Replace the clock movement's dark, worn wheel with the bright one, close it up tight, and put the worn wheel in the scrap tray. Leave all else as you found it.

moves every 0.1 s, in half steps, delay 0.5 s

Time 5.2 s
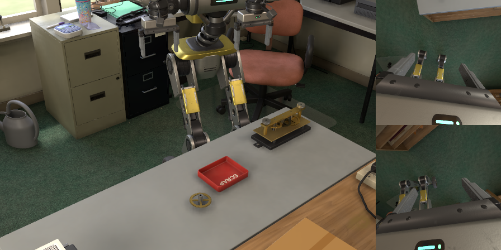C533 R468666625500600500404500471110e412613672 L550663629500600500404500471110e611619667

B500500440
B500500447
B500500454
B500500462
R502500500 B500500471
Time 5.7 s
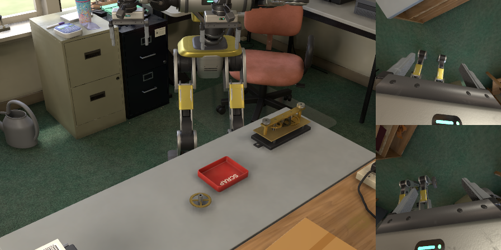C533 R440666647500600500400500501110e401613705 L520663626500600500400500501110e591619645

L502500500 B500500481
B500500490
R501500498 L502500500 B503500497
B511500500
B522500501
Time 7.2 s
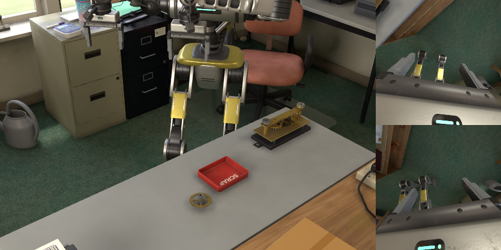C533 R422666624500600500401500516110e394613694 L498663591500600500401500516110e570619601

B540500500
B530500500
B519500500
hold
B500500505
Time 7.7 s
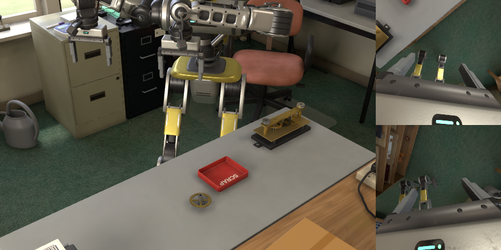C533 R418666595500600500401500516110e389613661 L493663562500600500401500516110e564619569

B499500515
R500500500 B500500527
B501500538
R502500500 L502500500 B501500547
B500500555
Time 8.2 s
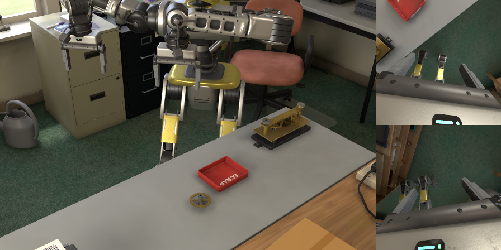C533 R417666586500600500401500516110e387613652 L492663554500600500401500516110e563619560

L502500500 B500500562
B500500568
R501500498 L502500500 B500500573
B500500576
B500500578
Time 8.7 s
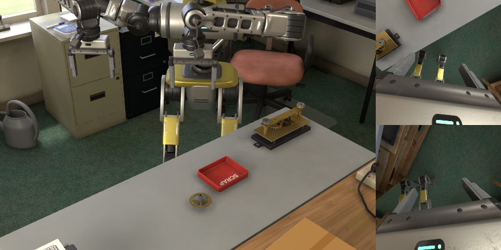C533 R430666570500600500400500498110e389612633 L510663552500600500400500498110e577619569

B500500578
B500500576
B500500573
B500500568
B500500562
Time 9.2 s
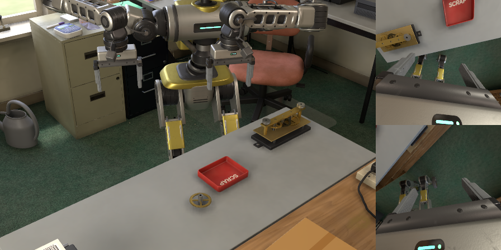C533 R454666552500600500404500473110e399612599 L536663555500600500404500473110e598619591

R498500500 B500500554
B500500546
L498500499 B500500536
B500500526
R498500500 B500500516
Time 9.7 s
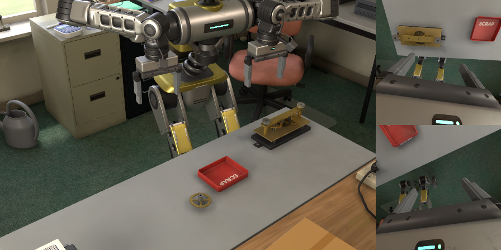C533 R483666540500600500415500448110e418612571 L562663565500600500415500448110e611619616

hold
R498500500
hold
hold
L500500500
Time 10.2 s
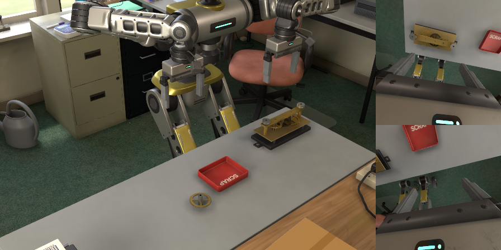C533 R497666537500600500422500437110e429612560 L572663571500600500422500437110e615619629

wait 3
R500500500500502500500
R498500499500504500500
R493500498501508498500
R491502496501512496500e487512505
R489504497501514496500e487510507
R489504497503518495500e486514508
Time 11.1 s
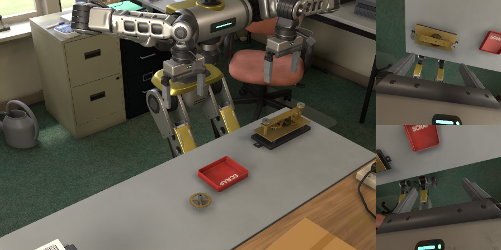C533 R497666537500600500422500438110e428613560 L572663571500600500422500437110e615619629

R489506497505522495500e483520506
R489506497505524495500e483522506
R489508499506524492500e481528507
R492510500506526492500e481534505
R494512500508528492500e483536504
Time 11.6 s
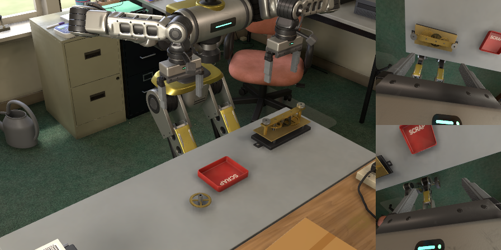C533 R495667536504600501415504448110e425616561 L572663571500600500422500437110e615619629

R499514502510528491500e486540502
R503516503512528491500e491540498
R507518504513526493500e493540496
R514516507513524493500e499544490
R521516509513524493500e506546484
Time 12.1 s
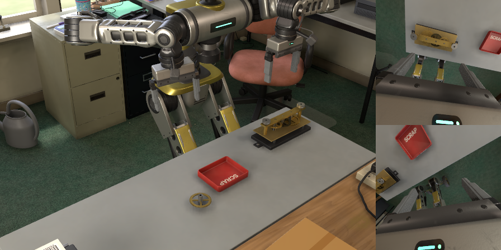C533 R492669536512599505405513471110e420624563 L572663571500600500422500437110e615619629

R527516510513522495500e510544481
R532514512514520497500
R536510513514518498500e521536476
R538508513512516499500e526528473 Le500496500
R541506514511514501500e530520472 Le498500500
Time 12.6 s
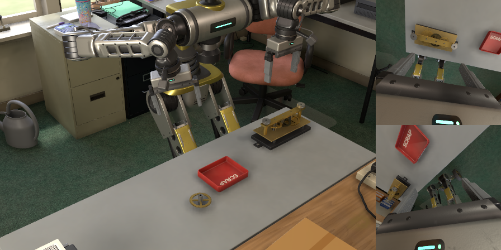C533 R495674537522597513403523497110e419636561 L572663571500600500422500437110e615619629

R543502516509514504500e533518469
R541498516506512507500e537510468
R539498515504510509500e540500469 Le500498500
R536496513502510510500e540490469
R534494512499510511500e538484472
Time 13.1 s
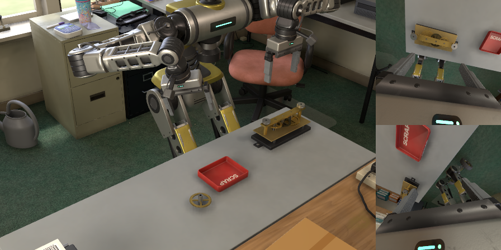C533 R505677541526594520404523516110e426645554 L572663571500600500422500437110e615619629

R530494511497510511500e537480474
R525492510495510512500e536478478 Le500496500
R522492507493510512500e535476483
R518492506491510513500e533472485
R515490502491510513500e532468488
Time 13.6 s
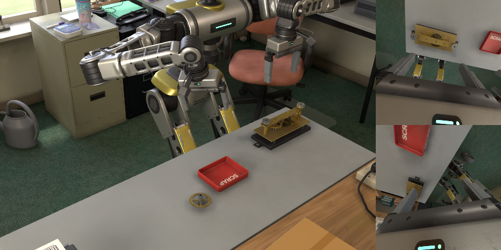C533 R516676545520596521405514527110e437644545 L572663571500600500422500437110e615619629

R511490501490510511500e523468492
R508492498490510509500e519472495
R506492499490510509500e520470497
R505492497490510509500e518472497
R503492497491508506500e512478499
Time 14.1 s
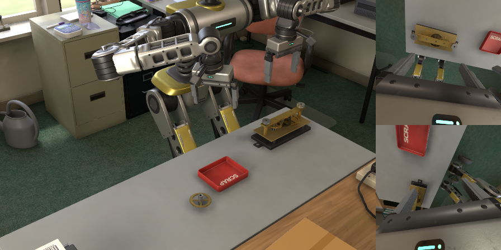C533 R522673546510599513407505536110e446637540 L572663571500600500422500437110e615619629

R501494498493506506500e510482499
R500496498495504505500
R501498498497502503500
R500498498498502500500
hold
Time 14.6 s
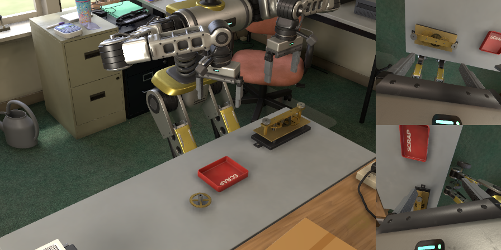C533 R523671546502600503410501544110e451629539 L572663571500600500422500437110e615619629

hold
hold
R518510506500508500460 L514516507500534500460
R540518512500520500460 L529532517500568500460
R563528521500534500460e559486487 L548550527500586500460
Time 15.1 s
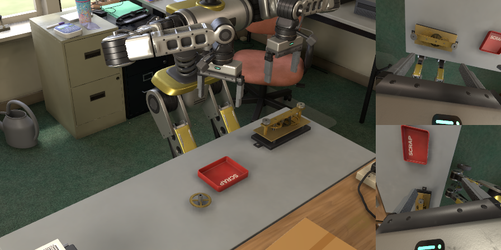C533 R523670545500600500411500546110e452628539 L572663571500600500422500437110e615619629

R577534526500546500500 L558562533500594500463
R586538528500556500500 L561570536500602500500
R588540529500562500500 L561570536500606500500
R586538529500566498460 L556562531500608498500
R583538526500566498470 L546552525500608498500e523526540
R570534523500560498500 L527540516502604500500
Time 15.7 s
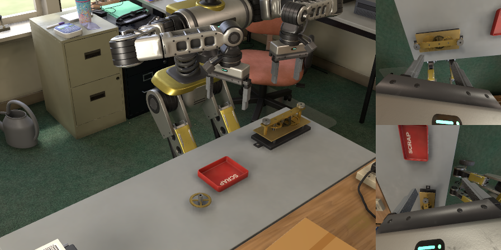C533 R533675548500600500422500563110e465626536 L580671576500600500401500484054e623628635

R554526517500552498500e559498512 L512530505502600500500
R529524509500538498500 L502518501500592500500
R511522503500524498500 L500506500500578500500
R502516501500512500500 L498500500500546500500
R500506500 L498500499500516500500
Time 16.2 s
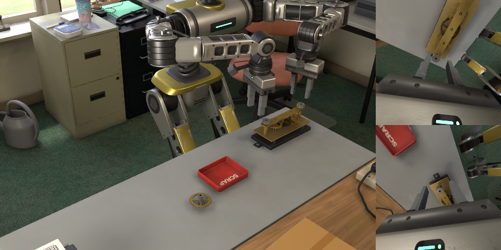C533 R557686556499600500470500595040e489627536 L594688584500600500433500574040e631638646

L500500500
hold
hold
hold
R498512500 L500512500
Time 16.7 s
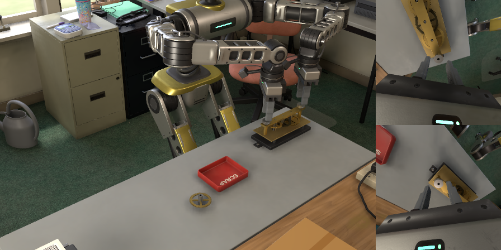C533 R562691558500600500496500600040e494627537 L595691584500600500492500600040e631640646

R498524500 L500524500
R498530500 L500528500
R500526500 L500524500
R500514500 L500516500
R500504500
hold
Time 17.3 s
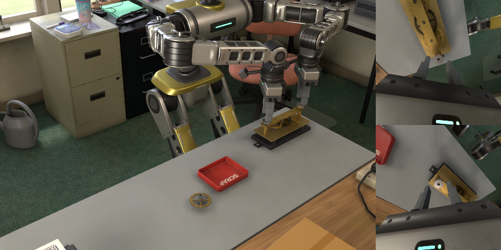C533 R562693558500600500496500600040e494629537 L595693584500600500492500600040e631642646

hold
R500500500500500500460 L500500500500500498460
hold
hold
hold
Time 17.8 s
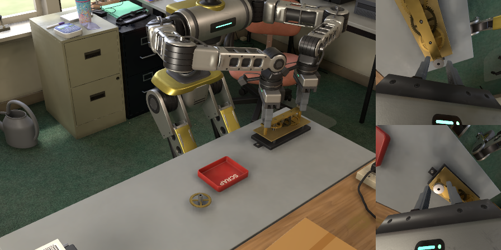C533 R562697558500600500496500600040e494630537 L595697584500600500492500600040e631643646

R500500498500494500500 L500500500500494500500
R500500498500458500500 L500500500500458500500
R500500498500418500500 L500500500500418500500e502496501
R500500500500400500500 L500500500498400500500
R500500500500396500500 L500500500498396500500
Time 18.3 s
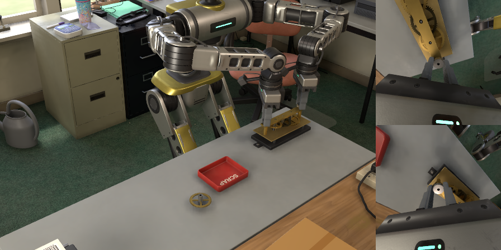C533 R562697558500600500496500600024e494630537 L595697584501600500492500600024e631643646

R500500500500396500500 L500500500500396500500
R500500500500396500500e500500500 L500500500500398500500e500496500
R500500500500396500500 L500500500500398500500
R498500500500398500500 L500500500500396500500
R498500500500398500500 L500500500498396500500
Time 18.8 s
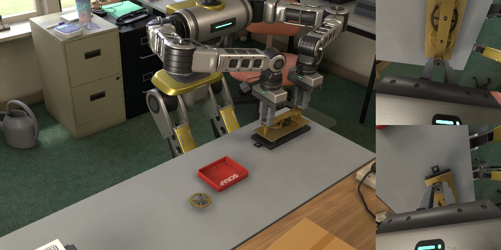C533 R562697558500600500432500573023e494632536 L595697584500600500429500571023e631643646

R498500500500396500500 L500500500498396500500e502496500
R498500500500396500500 L500500500500396500500
R498500500500398500500 L500500500500398500500
R496500501500398500500 L500500500500398500500
R496500501500396500500e496498499 L500500500500396500500e502496500
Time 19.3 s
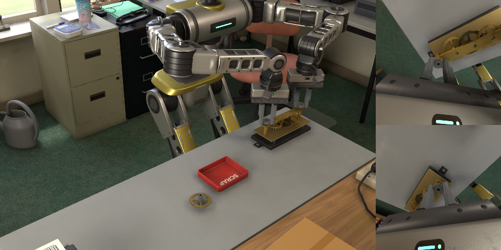C533 R562697557500600500401500485023e494634536 L595697584500600500402500481023e631643646

R496500501500396502500 L500500500500396500500
R496500499500404502500 L500500500500404500500
R496500499500440502500 L500500500500440500500
hold
hold
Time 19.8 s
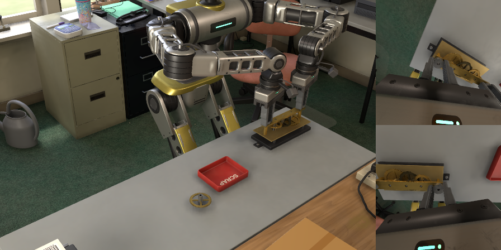C533 R563697558501600500457500410023e494635536 L595697584500600500461500408023e631643646

R496500499500500502500
hold
hold
R500500500500500500500
hold
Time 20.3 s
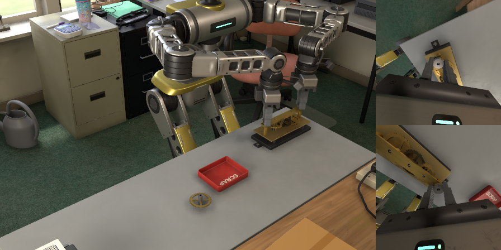C533 R563697558501600500503500400023e494636536 L595697584500600501505501400023e631643646

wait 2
R498500499500548502510 L500500498500546500510
R496500499500594502500 L500500498500592500500
R496500499500610500500 L500500500500608500500
R500500500500610500500 L500500500500610500500e502494501
R500500500500610500500 L500500500500610500500
R500498500500610500500e505488503 L500500500500610500500
R500498500500610500500 L500500500500610500500
R502500501500610500500 L500500500500610500500
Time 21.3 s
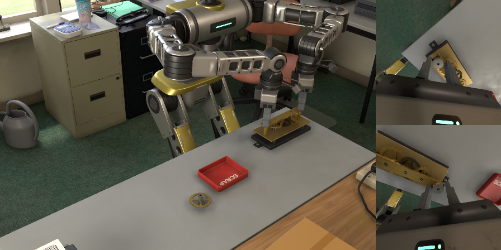C533 R562697558500600500459500409033e494636536 L595697584500600500462500407033e631644646

R500502500500610500500 L500500500500610500500
R500500500500610500500 L500500500500610500500e502494500
R500500500500610500500 L500500500500610498500
R500500500500610500500e500488502 L500500500500612498500
R500500500500610500500 L500500500500612500500
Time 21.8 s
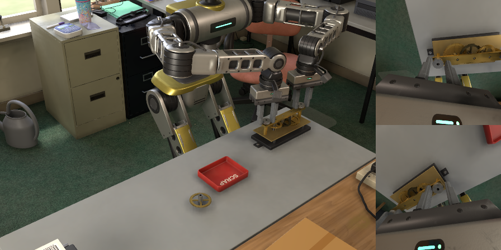C533 R562697558500600500400500500033e494634536 L595697584500600500400500496033e631643646

R500500502500610500500 L500500500500610500500
R500500500500612500500 L500500500500610500500
R500500500500612500500 L500500500502610500500e500496498
R500500500500610500500 L500500500500610498500
R500500500500610500500e503486503 L500500500500610500500
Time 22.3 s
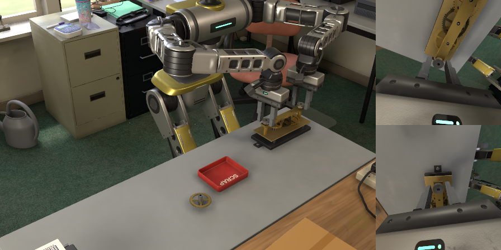C533 R562697558500600500440500580033e494632536 L595697584500600500438500579033e631643646

R500500500498610500500 L500500500500610500500
R500498500498610500500 L500500500500610500500
R500500500500610500500 L500500500500610500500e500496500
R500500500500610500500 L500500500500610500500
R500500500500610500500 L500500500500610500500
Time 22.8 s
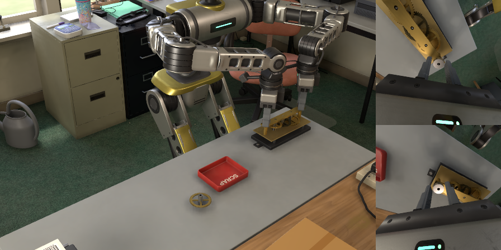C533 R562697558500600500540500592033e494630537 L595697584500600500537500593033e631643646

R500500500500594500467 L500500500500596500467
R500500500500518500500 L500500500500518500500
R500500500500436500500e498504499 L500500500500434500500e500494500
R500500500500396500500 L500500500500396500500
R498500500500390500500 L500500500500390500500
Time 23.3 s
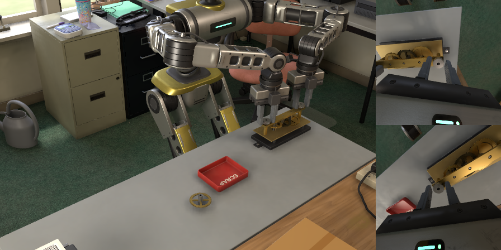C533 R562697558500600500599500512033e495627537 L595697584500600500599500515033e631643646

R498500500500390500500 L500500500500390500500
R498500500500390500500e498504499 L498500500500390500500e502498500
R498500500500390500500 L498500500500390500500
R498500500500390500500 L498500500500390500500
R498500500500388500500 L498500500500390500500
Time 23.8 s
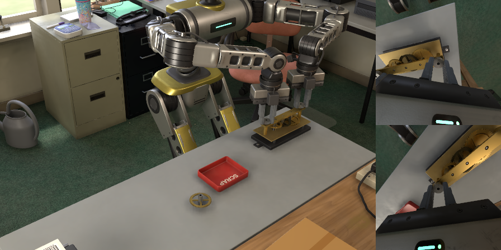C533 R562697558500600500593500537023e494629537 L595697584500600500591500540023e631643646

R498500500500388500500 L498500500500390500500e500496498
R498500500500390502500 L498500499500390500500
R498500499500390502500 L498500499500390500500
R498500499500390500500e500502500 L498500499500390500500
R498500499500390500500 L500500498500388500500
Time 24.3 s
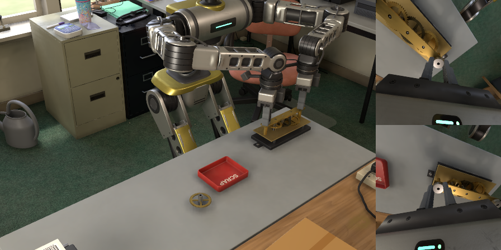C533 R562697558500600500515500599023e494631536 L595697584500600500511500599023e631644646

R498500499500390500500 L500500498500388500500e500496498
R498500499500390500500 L500500498500390500500
R500500498500390500500 L500500498500390500500
R500500498500390500500 L500500498500390500500
R500500498500390500500 L500500498500390500500e500496498
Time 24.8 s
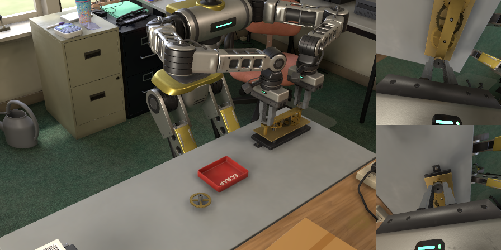C533 R562697558500600500422500563023e494633536 L595697584500600500420500560023e631644646

R500500498500390500500 L500500498500390500500
R500500498500390500500 L500500498500390500500
R500500498500390500500e502498501 L500500498500388500500
R500500498500390500500 L500500498500388500500e500496498
R500500498500396500500 L500500498500398500500
